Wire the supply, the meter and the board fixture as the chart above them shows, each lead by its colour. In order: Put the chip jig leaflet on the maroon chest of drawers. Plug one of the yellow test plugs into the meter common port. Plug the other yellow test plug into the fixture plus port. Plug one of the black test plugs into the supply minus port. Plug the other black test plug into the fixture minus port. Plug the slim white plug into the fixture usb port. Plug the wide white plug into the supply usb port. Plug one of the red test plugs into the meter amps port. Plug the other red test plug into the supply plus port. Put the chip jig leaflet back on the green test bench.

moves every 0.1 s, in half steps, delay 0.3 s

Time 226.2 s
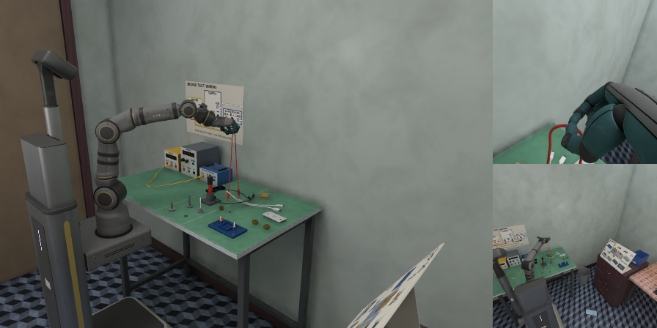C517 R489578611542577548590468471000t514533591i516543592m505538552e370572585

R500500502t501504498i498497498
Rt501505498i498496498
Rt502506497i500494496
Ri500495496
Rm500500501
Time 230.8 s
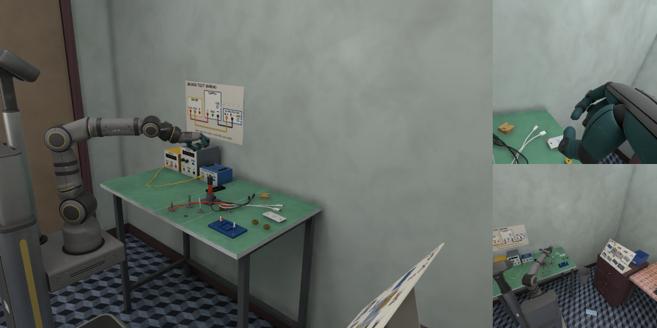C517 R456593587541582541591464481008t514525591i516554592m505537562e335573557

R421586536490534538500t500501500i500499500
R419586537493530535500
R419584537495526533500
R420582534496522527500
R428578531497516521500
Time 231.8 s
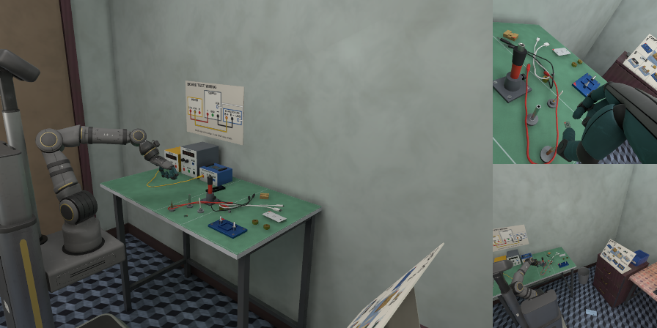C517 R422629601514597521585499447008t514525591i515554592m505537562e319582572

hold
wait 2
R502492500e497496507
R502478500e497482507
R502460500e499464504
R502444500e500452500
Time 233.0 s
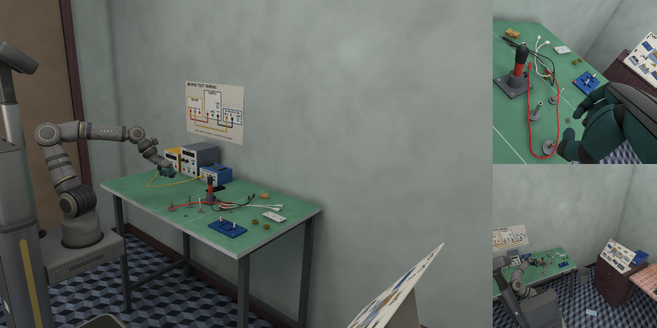C517 R421622601513597521585500447008t514525591i515554592m505537562e319572573

R502450500e500448500
R502450500e500448500
R502452500e500448500
R502464500e500452502
Re500468502
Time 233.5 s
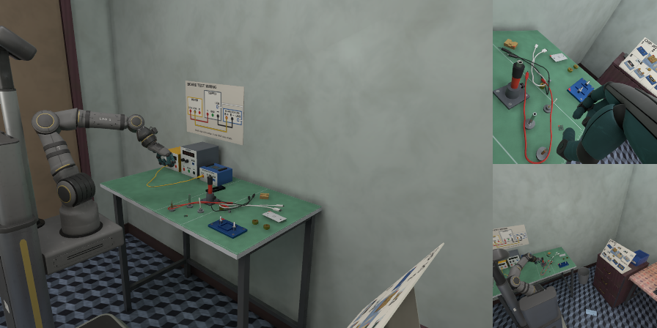C517 R421611601513597521585500448008t514525591i515554592m505537562e319561573

hold
hold
hold
hold
hold
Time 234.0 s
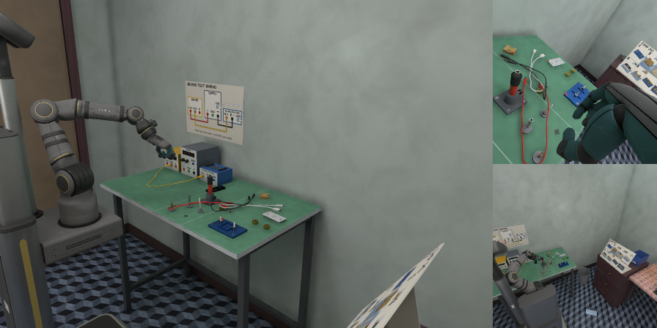C517 R421605601513597521585500447008t514525591i515554592m505537562e319555573

B506495500
B516485500
R506500501 B527475500
B536467500
B543461501
B546458501
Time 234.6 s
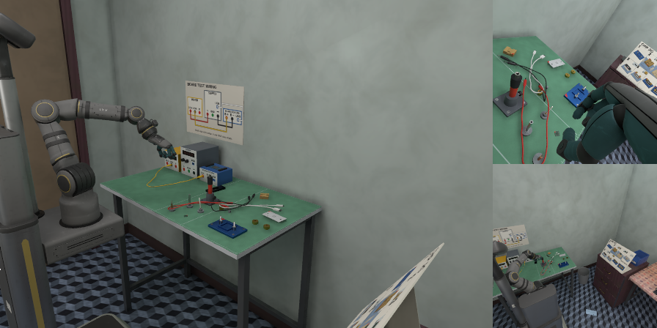C517 R426605602513597521585500447008t514525591i515554592m505537562e327555574

B545459500
B540464500
B532471500
B522480500
B510490500
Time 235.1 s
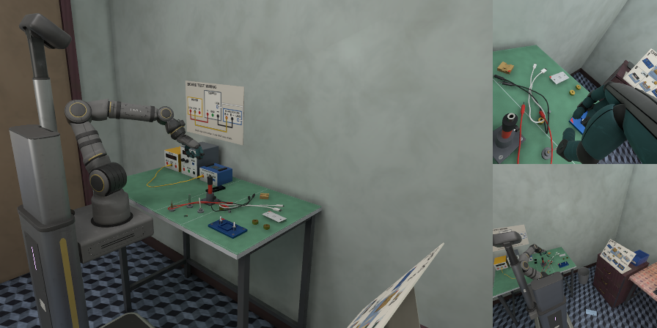C517 R456605605513597521585500448008t514525591i515554592m505537562e356555577

hold
hold
hold
hold
hold
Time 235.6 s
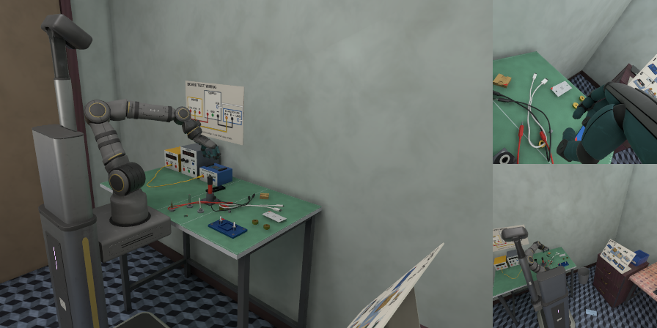C517 R466605606513597521585500448008t514525591i515554592m505537562e364555577

hold
R514518496498488500500t500497500i499502500
R525536490496474503500
R532546487494454503500
R530544487494440503500i500501500
R527540490494432501500
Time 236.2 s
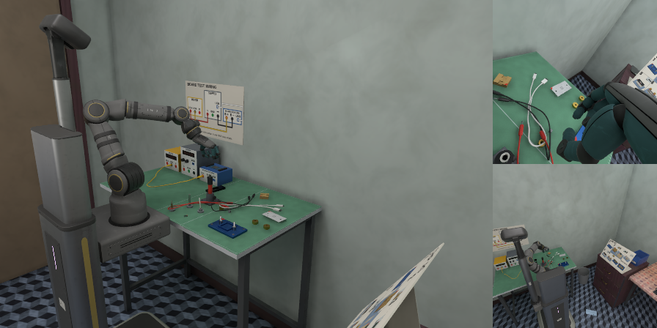C517 R466606606512597521587500451010t514524591i515555592m505537562e365554576

R525536490492430501500
R523532490492430499500
R523530492492430499500
R521528493492430499500
R521528493491428497500
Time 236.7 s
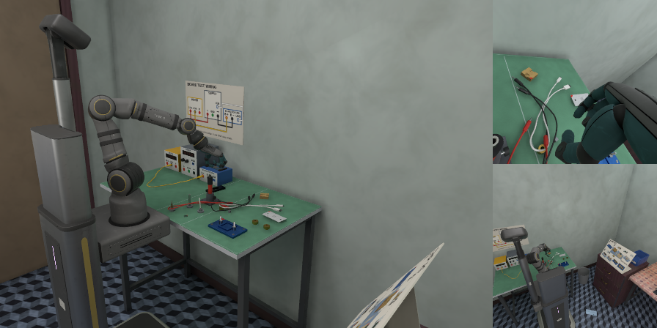C517 R472615603501598519600500494012t514522591i514557592m505537562e377546563

R519526493491428497500
R519526493491428495500
R519526493493428495500
R519528493493428493500
R519528493495428493500
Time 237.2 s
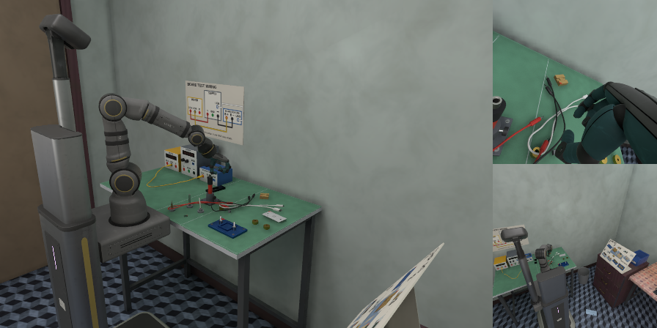C517 R476621601494599511589500546012t514522591i514557592m505537562e391544556

R521528495495428493500
R521530495497428492500
R523532492497428492500
R525538490499430490500
R525544490499434492500
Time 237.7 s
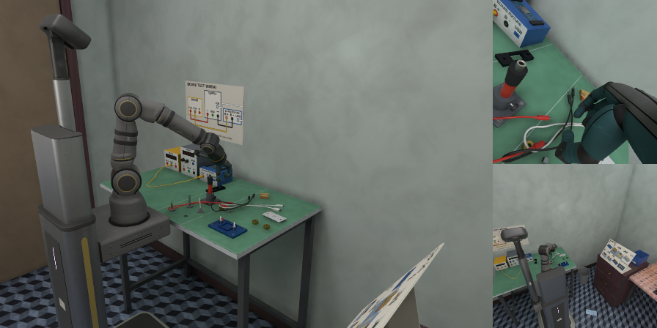C517 R480627600494600503553500585012t514522591i514557592m505537562e405545560

R521548493499448494500e567526504
R514548496499466496500
R508532499
R502516500500494498500
hold
